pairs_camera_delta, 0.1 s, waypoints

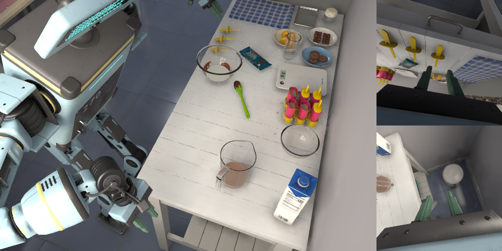R -107 260 882, 39 69 60, -45 72 -53, 36. L 159 -571 1648, 64 63 43, 35 -75 56, 36. Base. Camera 1057, -1 -61 -79

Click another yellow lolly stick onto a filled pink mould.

R: position x=+0 y=+0 z=+0 | L: position x=+2 y=+7 z=+11 rotation rx=+0.5 ry=-0.1 rz=+0.1 | base forward=+0 left=+0 turn_left=+0.0
